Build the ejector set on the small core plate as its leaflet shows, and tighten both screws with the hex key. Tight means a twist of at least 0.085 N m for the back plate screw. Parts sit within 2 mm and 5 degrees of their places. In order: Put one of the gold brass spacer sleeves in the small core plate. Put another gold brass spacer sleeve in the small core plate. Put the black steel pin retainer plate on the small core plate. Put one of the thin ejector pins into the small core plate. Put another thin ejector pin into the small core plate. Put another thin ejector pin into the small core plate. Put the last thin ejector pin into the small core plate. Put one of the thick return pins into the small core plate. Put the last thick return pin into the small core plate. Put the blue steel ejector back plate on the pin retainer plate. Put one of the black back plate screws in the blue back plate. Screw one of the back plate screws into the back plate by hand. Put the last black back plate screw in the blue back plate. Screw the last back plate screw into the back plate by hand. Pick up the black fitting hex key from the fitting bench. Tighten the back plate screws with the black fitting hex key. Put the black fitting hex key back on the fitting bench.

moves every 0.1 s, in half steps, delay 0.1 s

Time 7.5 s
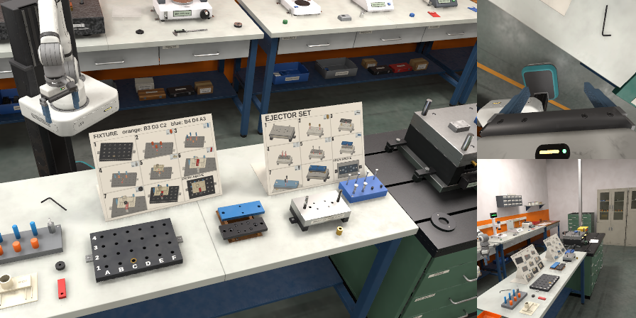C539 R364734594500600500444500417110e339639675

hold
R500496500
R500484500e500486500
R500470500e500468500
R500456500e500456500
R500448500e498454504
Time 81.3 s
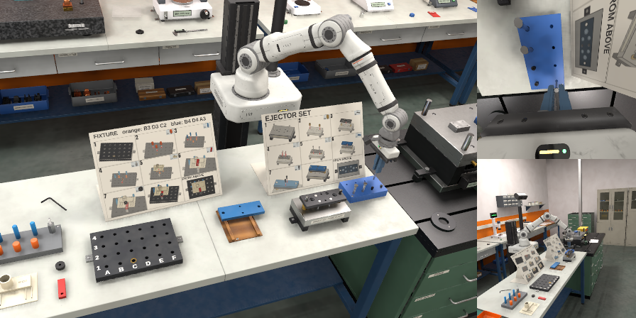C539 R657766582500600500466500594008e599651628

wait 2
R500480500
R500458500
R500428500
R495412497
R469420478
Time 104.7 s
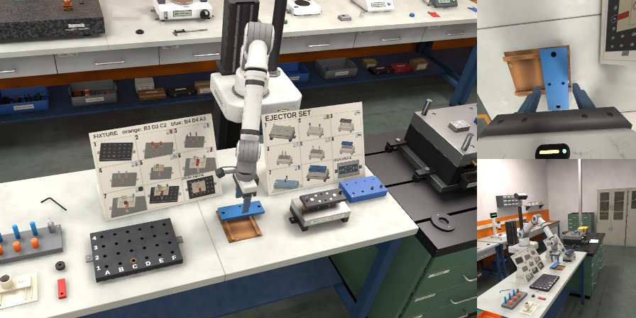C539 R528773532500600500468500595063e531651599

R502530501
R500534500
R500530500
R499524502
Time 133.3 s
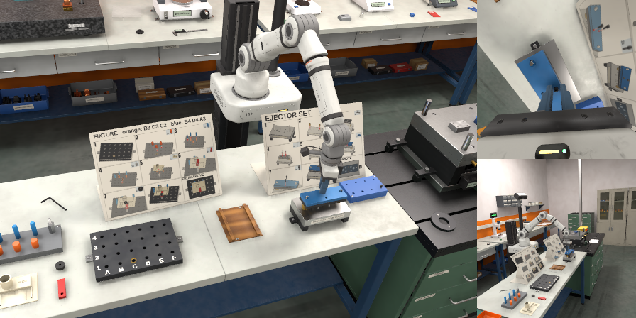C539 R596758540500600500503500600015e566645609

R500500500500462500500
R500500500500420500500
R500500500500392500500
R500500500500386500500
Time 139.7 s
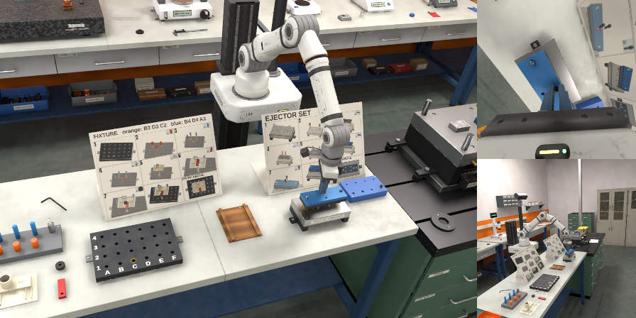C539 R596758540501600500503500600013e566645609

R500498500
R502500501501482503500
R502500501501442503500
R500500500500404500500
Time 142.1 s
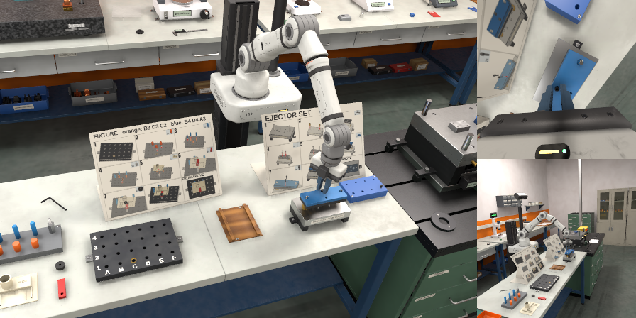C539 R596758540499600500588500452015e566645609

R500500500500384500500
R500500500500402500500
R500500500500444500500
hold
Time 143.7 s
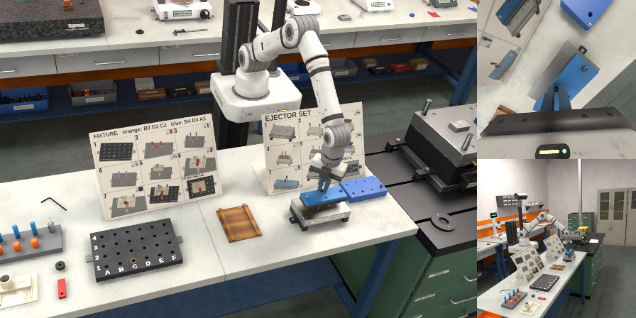C539 R597759540500600500576500435008e566646608

R496498500499616502500
R496498500500616500500
R496498500500618500500
R496498500499618502500
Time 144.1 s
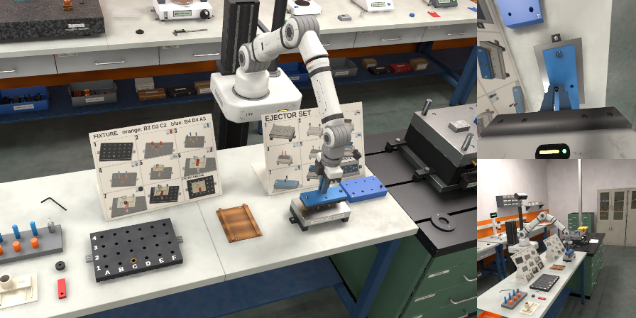C539 R597759540500600500505500400008e566646608

R496498500499616502500
R497498501500616500500
R497498501500618500500
R496498503500618500500
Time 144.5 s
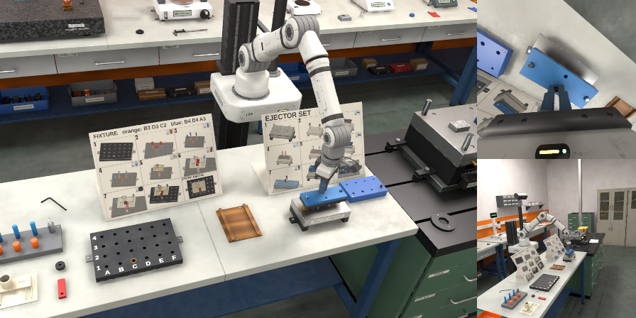C539 R597759540500600500431500428008e566646608

R496498503500618500500
R496498503502616501500
R496498503502616501500
R496498503500618500500
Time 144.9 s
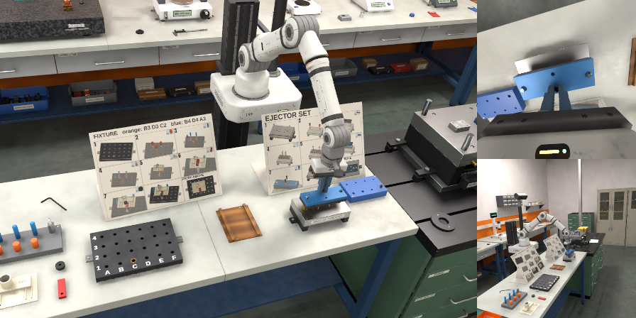C539 R597759540500600500400500501008e566646608

R499498502500618500500
R499498502500616500500
R499498502500616500500
R499498502500616500500
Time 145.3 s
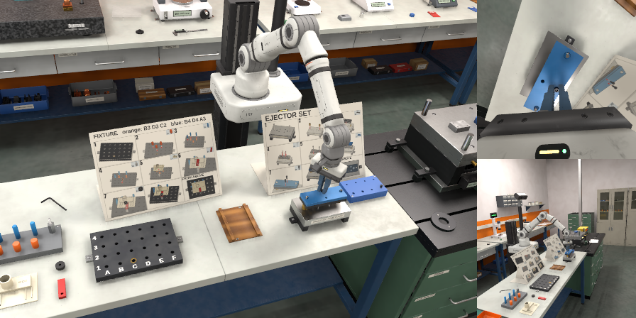C539 R596759540500600500433500574008e566646608

R499498502500616500500
R499498502500612500500
R499498502500580500500
R499498502500536500500
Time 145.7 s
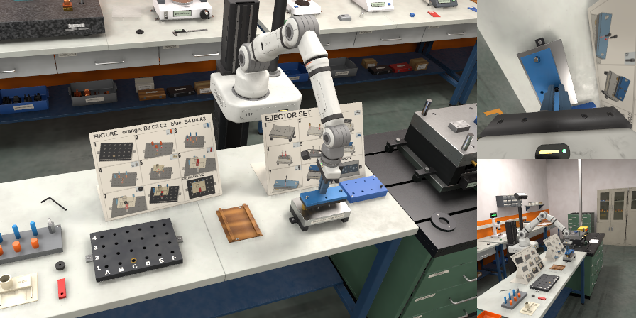C539 R596759540500600500500500600008e566646608

hold
hold
R500498500500500500507
hold
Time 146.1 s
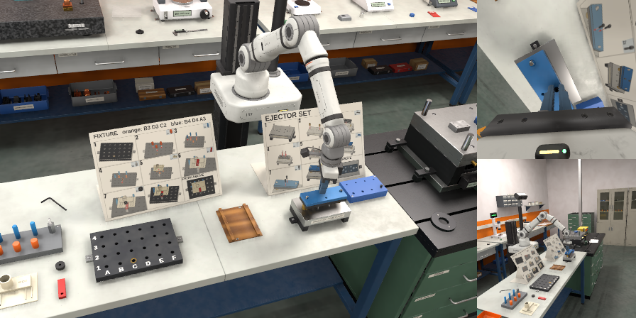C539 R596759540500600500503500600008e566645608

hold
hold
R499498502500496500500
R499498502500462500500
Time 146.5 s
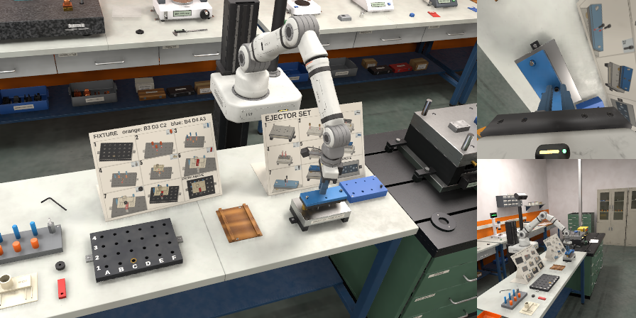C539 R596758540500600500502500600015e566645609

R500500500500420500500
R500500500500392500500
R500500500500386500500
R500498500500384500500
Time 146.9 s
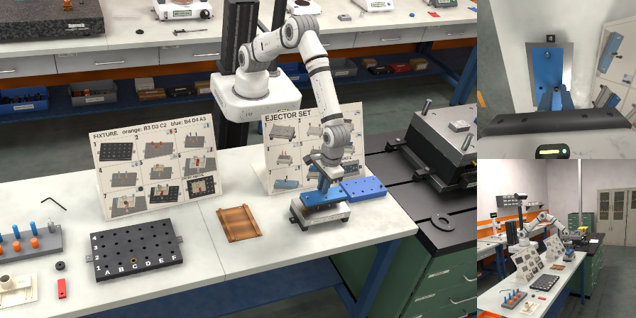C539 R596758540500600500440500580015e566645609

R500500500500384500500
R500500500502384501500
R499500502502384501500
R499500502500384500500
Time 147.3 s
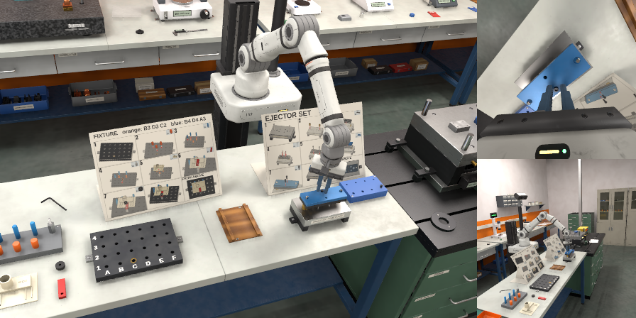C539 R596758540500600500401500511015e566646608

R499500502500386500500
R500498500500386500500
R500498500500384500500
R500500500500384500500
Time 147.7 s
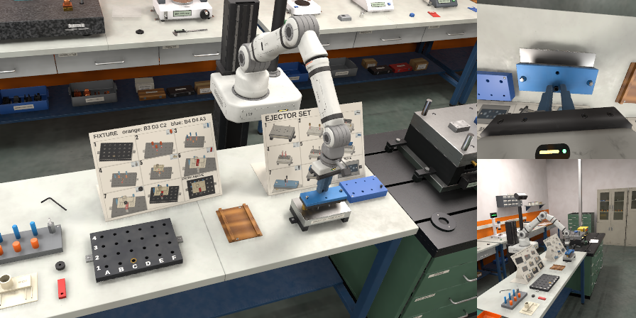C539 R596758540500600500424500435015e566645609

R500500500500384500500
R500500500500384500500
R500500500500384500500
R500498500500386500500
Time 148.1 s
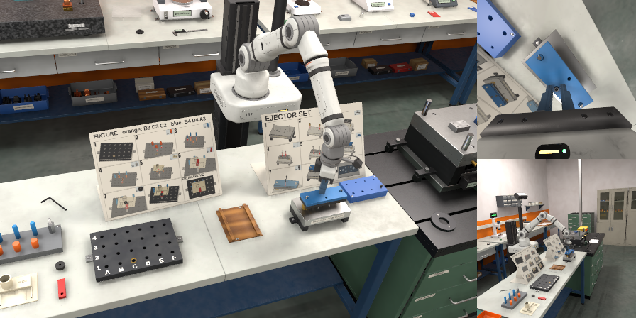C539 R596759540500600500495500400015e566646608

R500498500500386500500
R500500500500384500500
R499500502500384500500
R500500500500384500500
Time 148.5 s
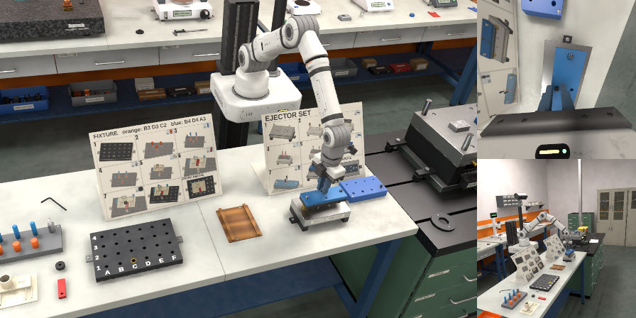C539 R596759540500600500569500428015e566646608

R500498500500384500500
R500500500500384500500
R499500502500388500500
R499500502500422500500
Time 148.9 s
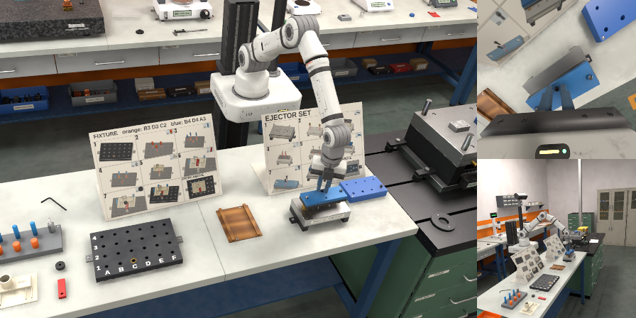C539 R596759540500600500600500501015e566646608

R500500500500464500500
hold
hold
R500500500500502500493
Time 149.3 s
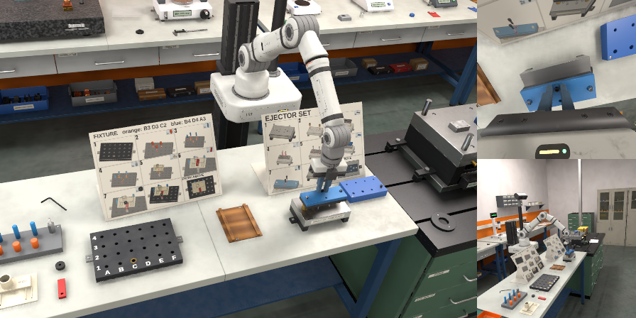C539 R596759540499600500599501517015e566646608

hold
hold
hold
R497498501500502500500
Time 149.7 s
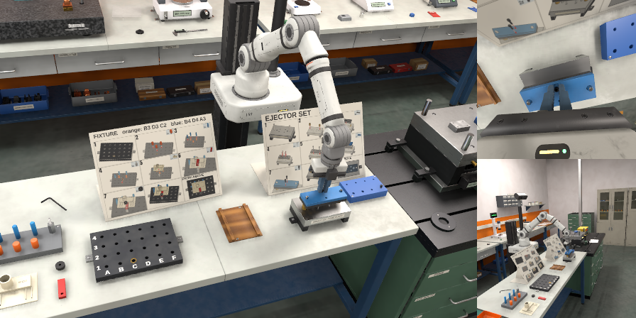C539 R597759540500600500599500516009e566646608

R497498501500536500500
R497498501500580500500
R497498501500608500500
R497498501500616500500
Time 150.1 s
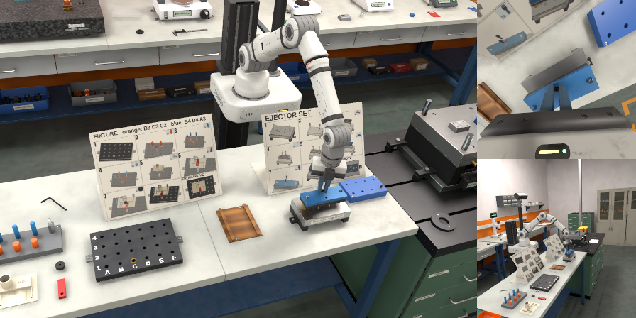C539 R597759540500600500596500472009e566646608

R497498501499618502500
R497498501499618502500
R497498501500618500500
R497498501500616500500
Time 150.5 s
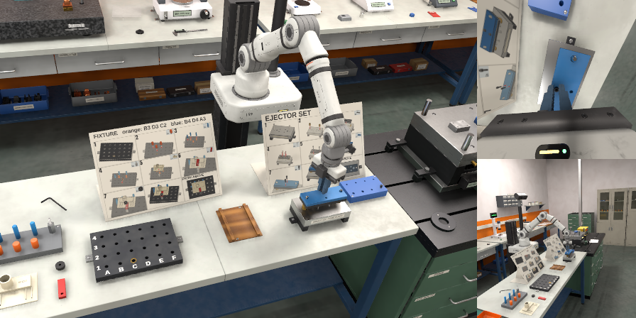C539 R597759540500600500544500410009e566646608

R497498501500616500500
R497498501500616500500
R497498501500618500500
R497498501502618501500
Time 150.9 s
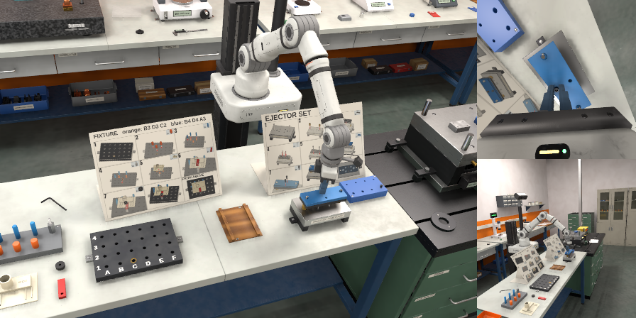C539 R597759540500600500465500406009e566646608

R497498501502618501500
R497498501500616500500
R497498501499616502500
R497498501499616502500
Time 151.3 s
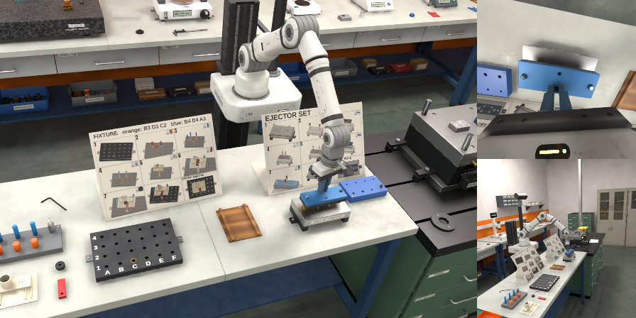C539 R597759540500600500408500461009e566646608

R497498501500618500500
R497498501500618500500
R497498501500616500500
R497498501500616500500
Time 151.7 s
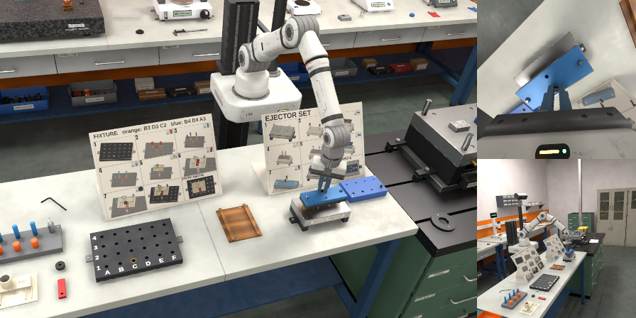C539 R597759540500600500409500541009e566646608

R497498501500616500500
R497498501500616500500
R497498501500618500500
R497498501500614500500
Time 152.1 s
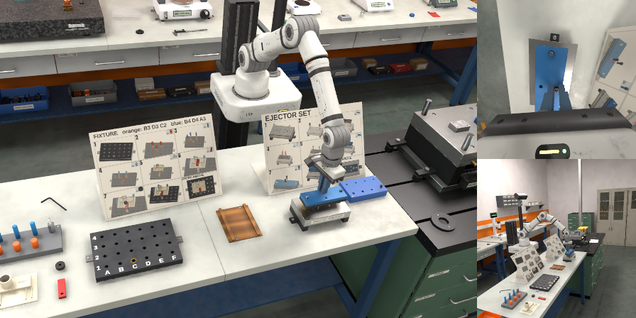C539 R597759540500600500468500595009e566646608

R497498501500580500500
R499498502500536500500
hold
hold
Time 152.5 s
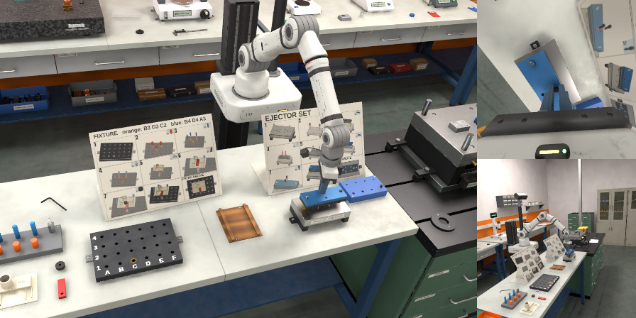C539 R596759540500600500503500600009e566646608

R500498500500500500511
hold
hold
hold
hold
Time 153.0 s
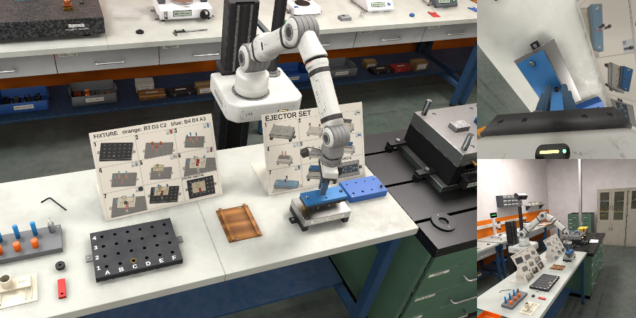C539 R596759540500600500503500600020e566646608

hold
R502482501500498500500
R507466504500496500500
R532456516500490500500
R562464529500486500500
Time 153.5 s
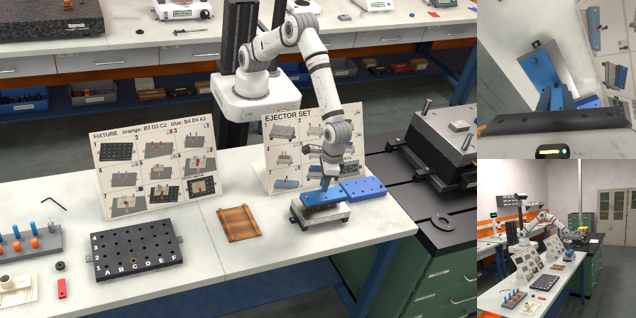C539 R599753541500600500500500600020e566643611

R588488540500484500500
R596516544500486500500
R598530545500486500500
R598532545500486500500
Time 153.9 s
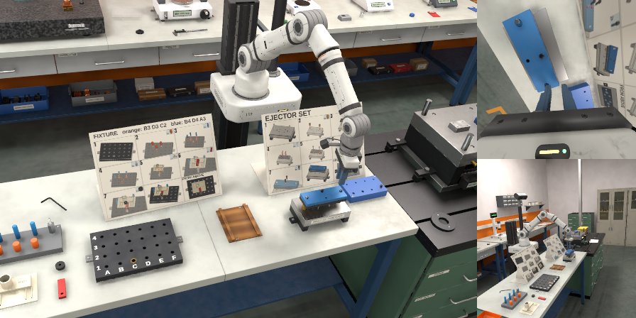C539 R617754550500600500489500599020e576644615

R600530546500486500500
R600530546500486500500
R598530545500488500500
R598530545501488498500
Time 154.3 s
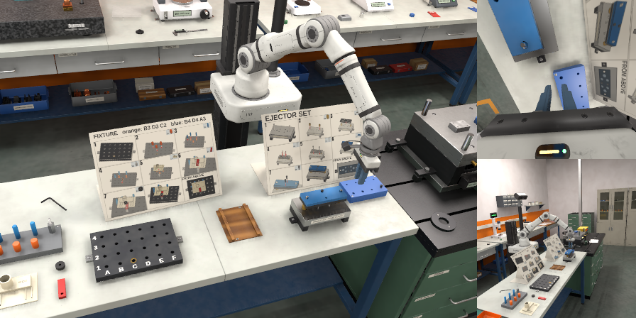C539 R637760559499600500480500598020e588650618

R597530547501486498500
R596534544501486498500
R583544540500486500500
R565552531500488500500
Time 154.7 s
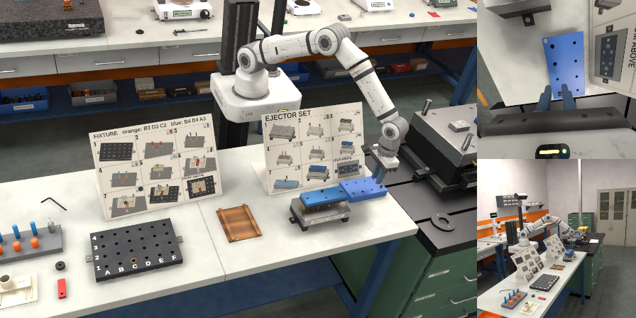C539 R656768569500600500470500596020e599659621

R537548516499492497500
R514536507499496497500
R502518501
R500508500
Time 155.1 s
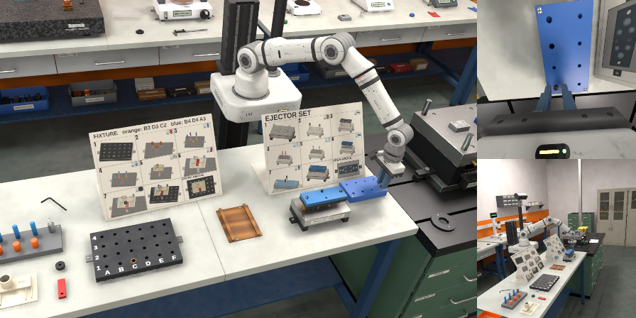C539 R661776571500600500467500594020e603665621

hold
hold
R498496499
R499496497
